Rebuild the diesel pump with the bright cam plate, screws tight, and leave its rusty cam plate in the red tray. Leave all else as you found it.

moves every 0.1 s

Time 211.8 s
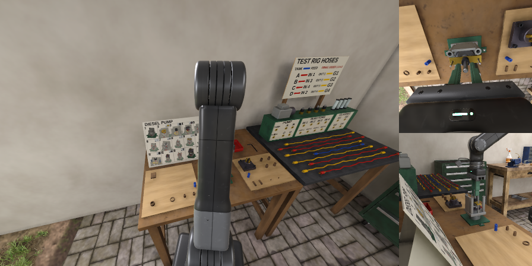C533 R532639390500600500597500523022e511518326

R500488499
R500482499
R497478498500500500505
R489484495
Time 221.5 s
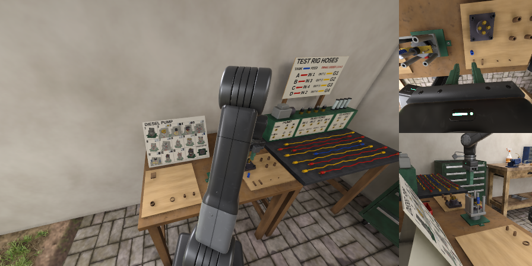C534 R570642388500600500597500525029e526526326

R523538501
R511541500
R503536499
R500528499
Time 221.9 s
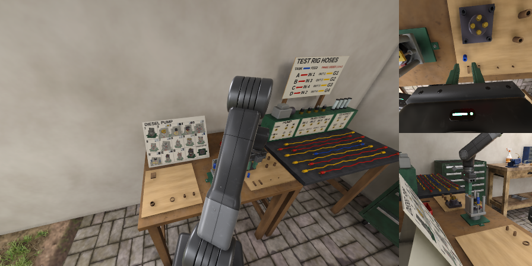C534 R575658388500600500597500525029e533534337

R499519499
R499511499
R499504499
hold
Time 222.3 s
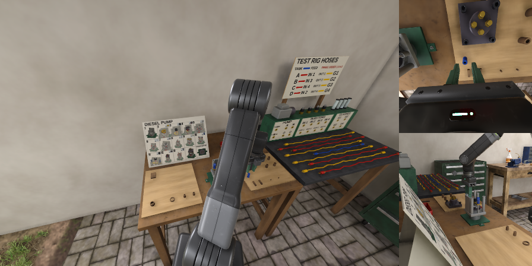C534 R575663388500600500597500525029e534536340

R499499500
hold
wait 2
R499505499
R499510499
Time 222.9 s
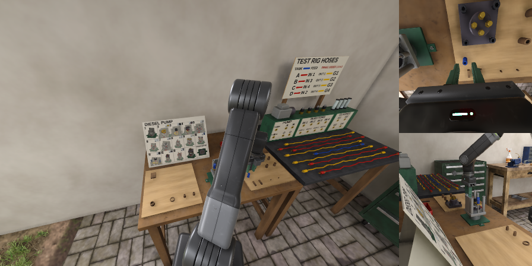C534 R575664389500600500597500525029e535537341

R499516500
R499519500
R499516499
R499509498
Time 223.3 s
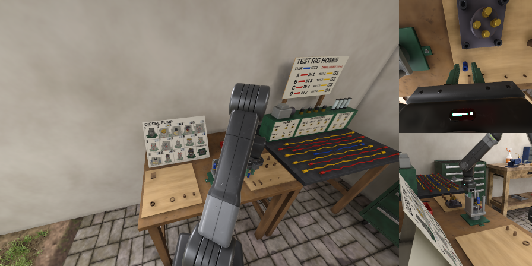C534 R575671389500600500597500525029e536540345

R499503499
hold
R499499499500500500471
hold
hold
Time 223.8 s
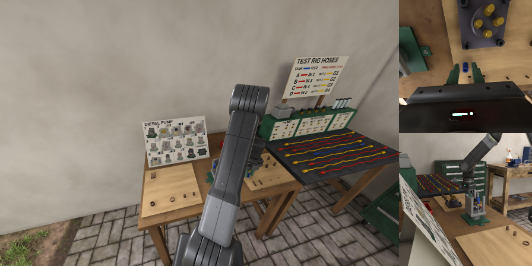C534 R575672389500600500597500525029e537541345

hold
hold
hold
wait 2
R500494499
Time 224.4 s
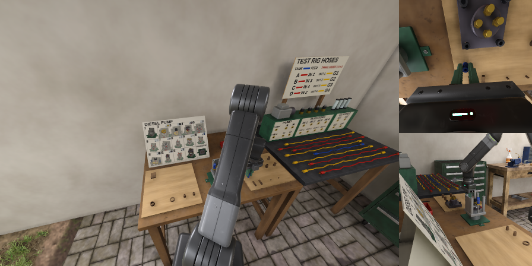C534 R575672389500600500597500525013e537541345

R500487499
R499475499
R499465500
R499455500
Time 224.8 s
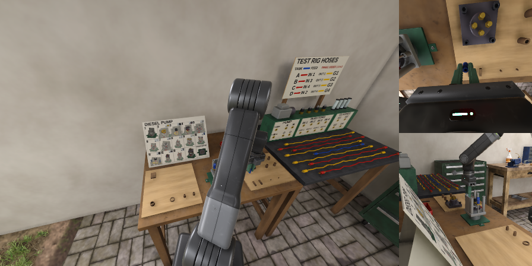C534 R575660389500600500597500525013e534536340

R496451500
R487454499
R477461500
R465474501
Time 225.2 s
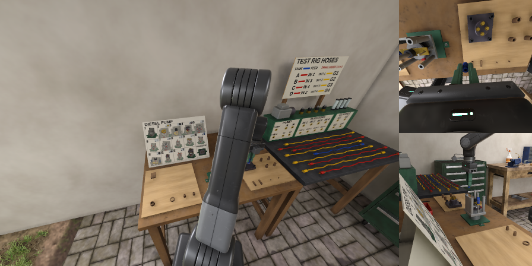C534 R569642389501600500597499525013e526528328

R455486501
R452494501
R455498501
R462500501
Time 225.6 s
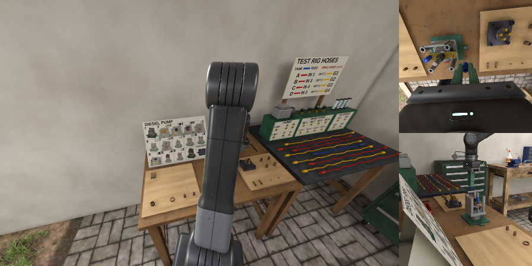C533 R548633392501600500597499524013e518518326

R470501501
R480500500
R489500499
R495500499
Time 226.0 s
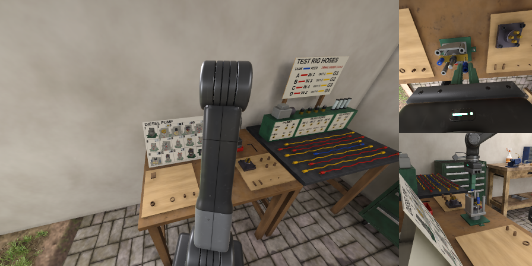C533 R541633393500600500597500524013e514517325

hold
hold
R500503500
R500506501
R499508500
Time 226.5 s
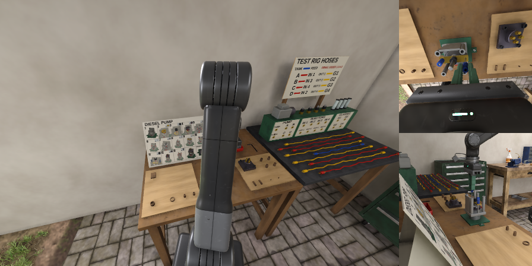C533 R541635393500600500597500524013e514518326

R499508499
R500507499
R500505500
R500503500
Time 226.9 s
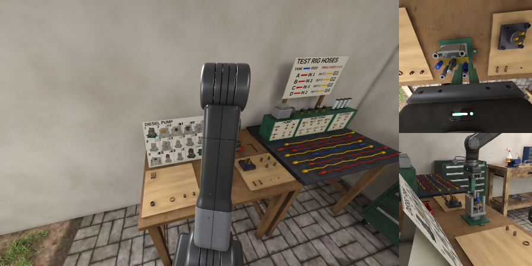C534 R540644391500600500597500525013e514525326

hold
hold
hold
R500502498
R500506499
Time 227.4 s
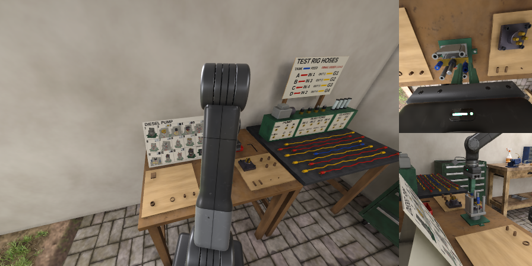C534 R540645391500600500597500525013e514525326

R500509499
R499511499
R499509499
R500505499500500500514
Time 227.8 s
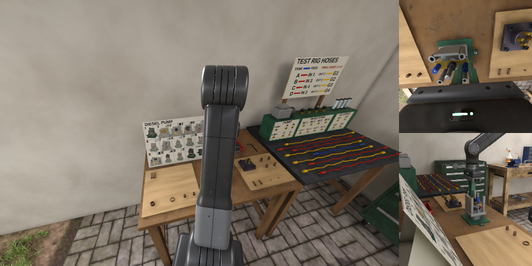C534 R539649391500600500597500525013e514526329

R500502499500500500509
hold
hold
hold
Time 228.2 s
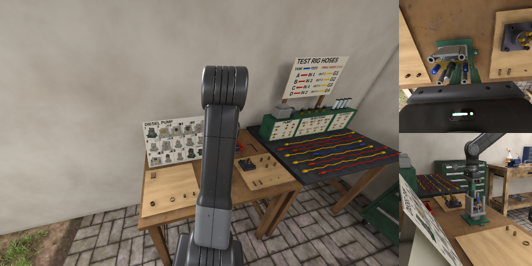C534 R539650390500600500597500525027e514526329

hold
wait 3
R500498499
R500494499
R500488499501500500504
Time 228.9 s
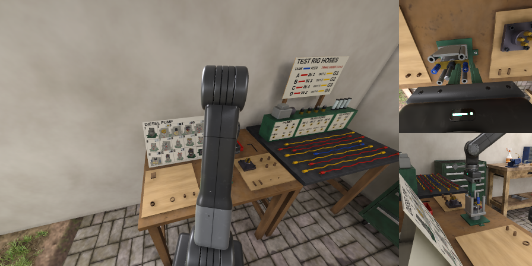C534 R539649390500600500597500525022e514526329

R501480500
R503476500500500500511
R510481504
R519489510500500500529
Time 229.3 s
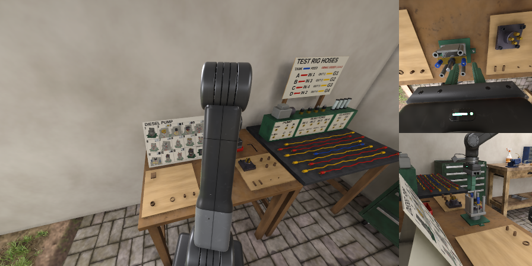C533 R543635394500600500597500524033e515518327

R529496515
R537499519500500500520
R542500522
R543500523500500500520
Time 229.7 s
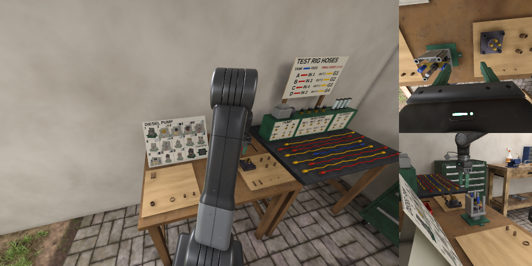C534 R555639399500600500597500525071e522529332

R543503522
R541508521500500500509
R533518517
R523526512
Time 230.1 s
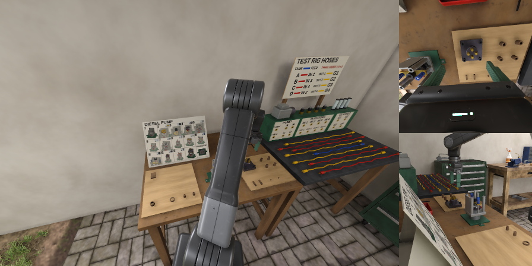C534 R573642409499600500597501525100e531538343

R513527506
R505524502
R501517500
R499510499501500499505
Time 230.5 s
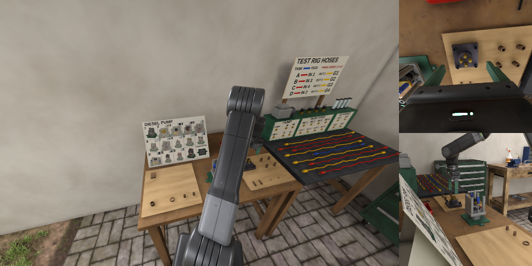C534 R579655411499600500597501525100e535543349

R499504499
hold
hold
R499499499500500500497
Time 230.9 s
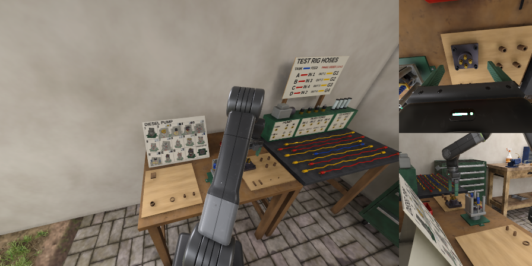C534 R578656411500600500597500525105e535543349

hold
hold
hold
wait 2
R499498500
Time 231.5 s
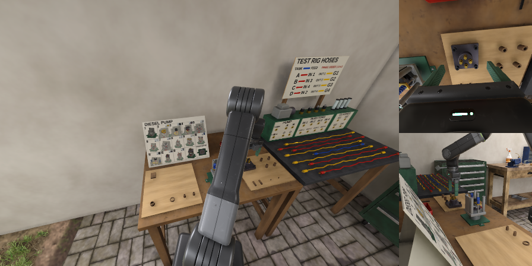C534 R578656411500600500597500525102e535543349

hold
hold
hold
R499505499
R499513500
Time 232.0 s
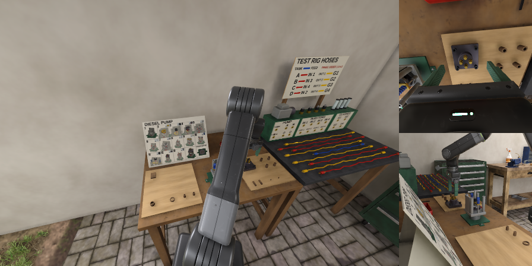C534 R578657412500600500597500525102e535544350

R500524500
R500532499
R500532499
R499527499
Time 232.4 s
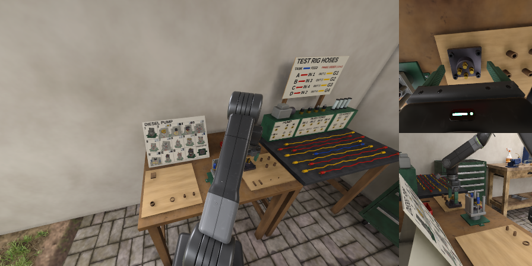C534 R579669412500600500597500525102e538550355

R499519499
R499510499
R499504499
hold
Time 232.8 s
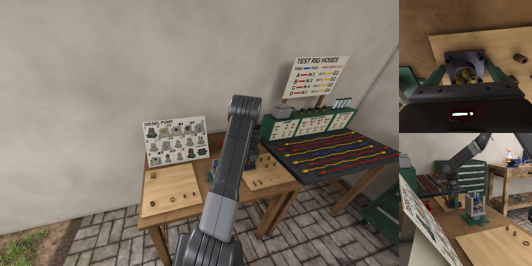C534 R578675412500600500597500525102e539553357

hold
R499499499500500500460
R499499499500500500460
R500499499500500500460
R500499500500500500460
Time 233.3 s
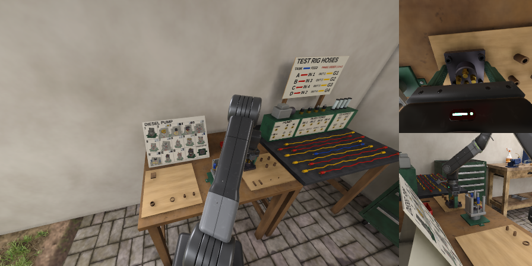C534 R578675412500600500597500525088e539553358

R499499500500500500490
R499499500500500500490
R499499499500500500490
hold
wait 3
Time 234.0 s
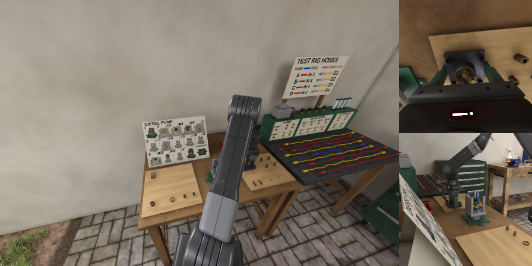C534 R578675412500600500597500525084e539553357

R500493500
R500486500
R500471499
R499458499
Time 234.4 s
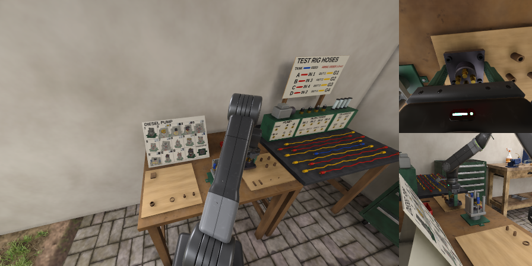C534 R578671411500600500597501525084e537550355

R499445499
R499441499
R496442498
R490446495
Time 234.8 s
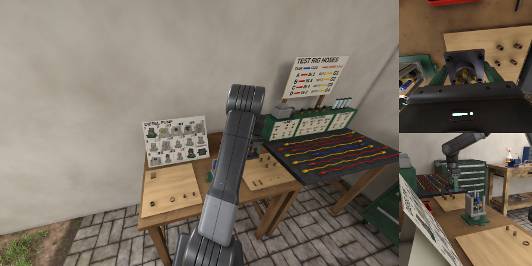C534 R578648411500600500597500525084e533540345

R478455490
R467466484
R458479479
R454489477
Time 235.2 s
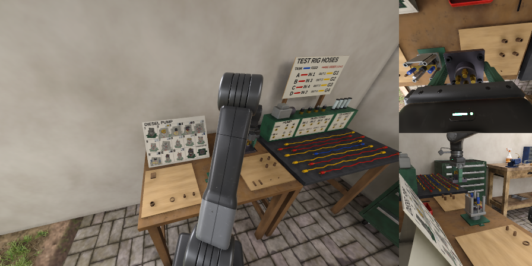C534 R565634405500600500597500525084e524530334

R452495476
R452496476
R454496476
R458496478
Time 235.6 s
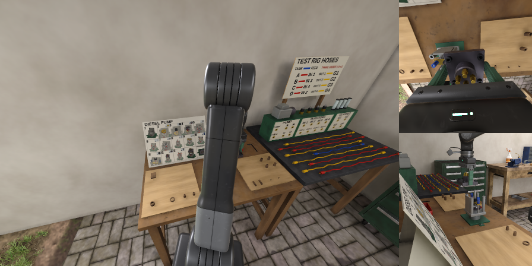C534 R544634394500600500597500525084e515524323

R465496482
R473496486
R482496491
R489497494
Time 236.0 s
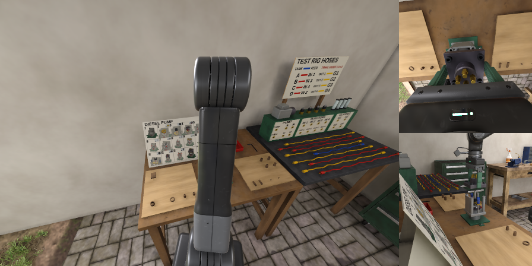C533 R533628391500600500597500524084e511515319

R495496497
hold
hold
hold
hold
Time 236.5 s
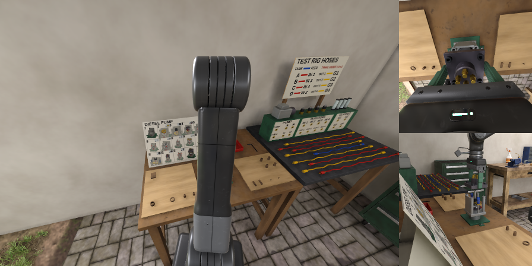C534 R530634388500600500597500525084e510521316

R500501500
R500506500
R500507500500501500500
R500505500
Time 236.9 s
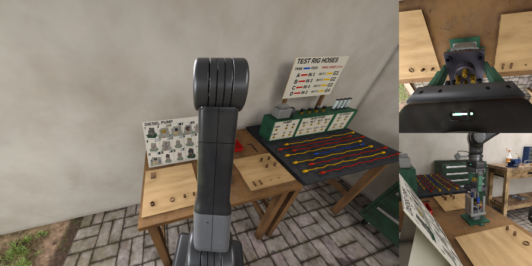C534 R531638388500600500597500524084e510522318

R500504499
R500503499
hold
hold
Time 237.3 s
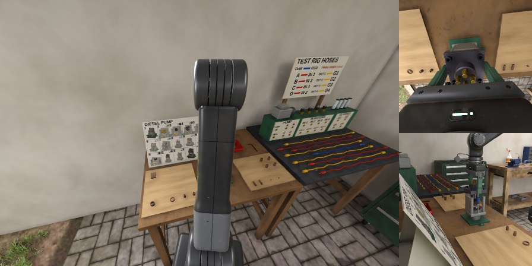C534 R531640388500600500597500524084e510522320

hold
hold
R499500499
R499504499
R500505498
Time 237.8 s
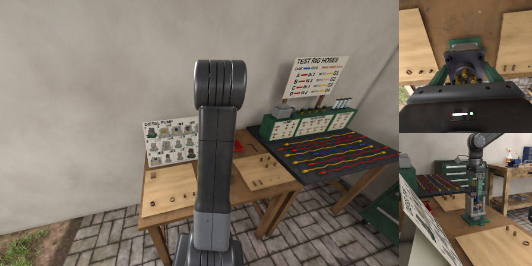C534 R530643388500600500597500524084e510523321

R500504498
R500503499
R499501500
hold
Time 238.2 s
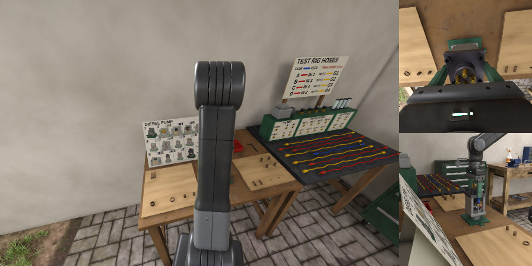C534 R530645388500600500597500524084e510524323

hold
R500497499
hold
R500500499500500500516
hold
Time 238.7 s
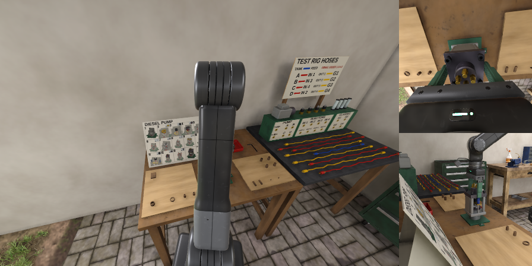C533 R531639391500600500597500524084e511518326

hold
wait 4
R500500499
hold
hold
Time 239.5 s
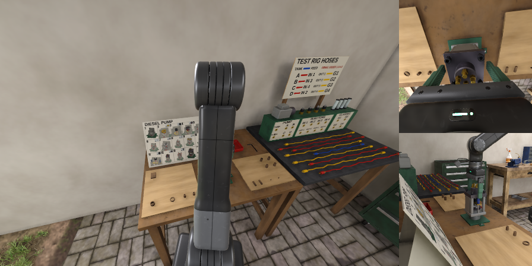C533 R531640391500600500597500523100e511518327

hold
R500494499
R500488499
R500479499
R500472498
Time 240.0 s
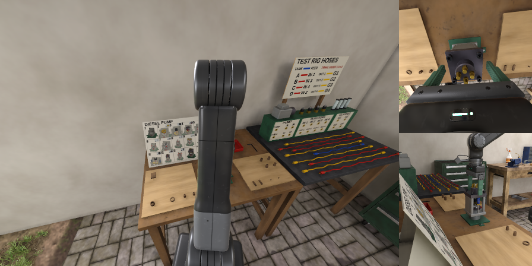C533 R531635391500600500597500523100e510517323

R500471498
R500475499
R500483499
R500490500
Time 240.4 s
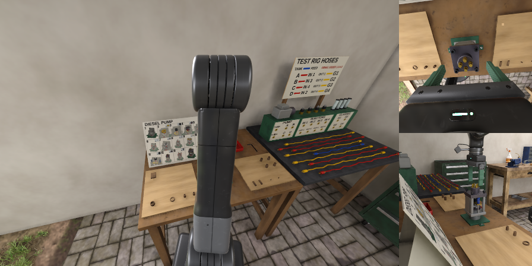C533 R532624391500600500597500523100e510514317

R500495500
hold
R499499499
hold
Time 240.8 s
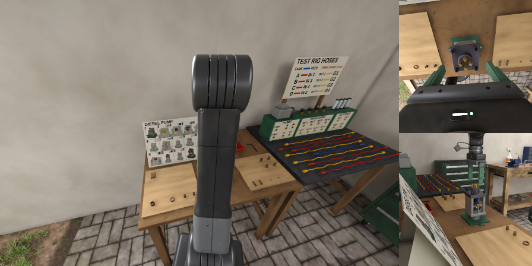C533 R531623391500600500597500523100e510514316

R500499499500499500460
R501500498500494500460
R502500498500487500460
R504499497500476500500
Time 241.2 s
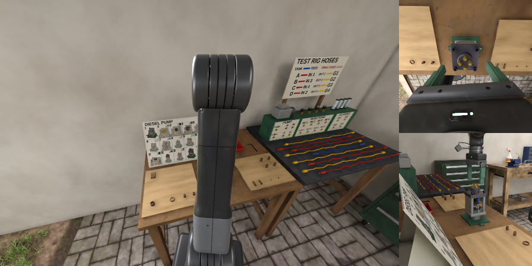C533 R532623391500600500592500538088e510514316

R506499496500466500460
R506500495501460500460
R507500495501458500460
R507499495500458500500
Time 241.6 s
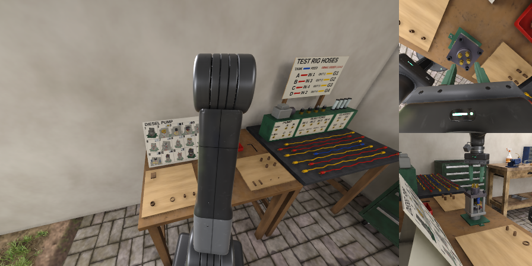C533 R535623389500600500554500584033e511514315

R507499495500458500500
R506500495500458499500
R506500495500458499500
R507499495500458500500
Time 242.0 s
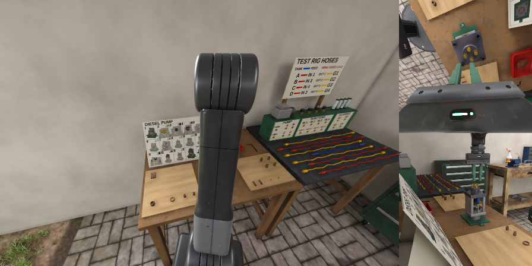C533 R538623387500600500491500600020e512514314

R507499495500458500500
R506500495500458500500
R506501495500460500500
R505506496500468500500
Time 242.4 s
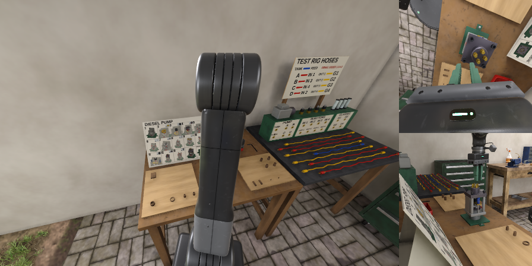C533 R541623385500600500435500576020e512513314

R503513497500475500500
R501519499500481500500
R500522499501487500500
R499518499501494500500
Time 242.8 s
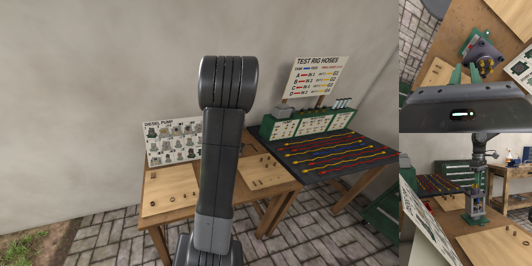C534 R540638382500600500418500557020e513521315

R499511499
R500505499500500500500
R500501499
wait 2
R500499500500500500480
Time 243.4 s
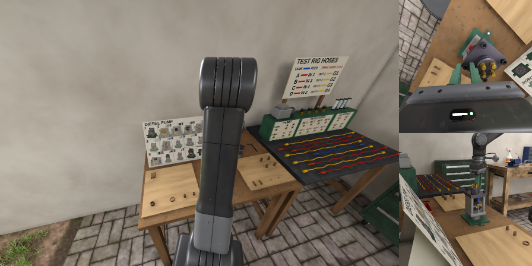C534 R540640382500600500417500557020e513521317

hold
hold
hold
hold
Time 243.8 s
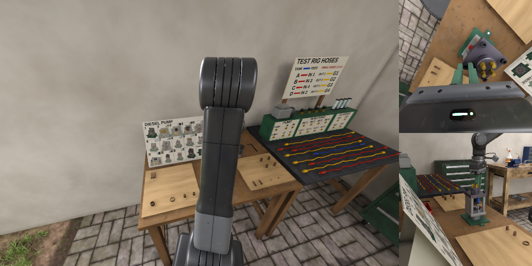C534 R540640382500600500417500556012e513521317

hold
R499500499500512500500
R499500499500534500500
R499500499500549500500
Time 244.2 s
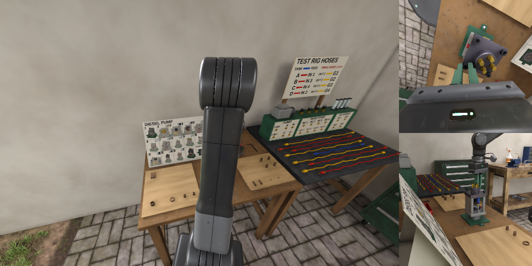C534 R540640382500600500442500581012e513521317

R499500499500554500500
R499500499500554500500
R499500499500553500500
R499500499500554500500
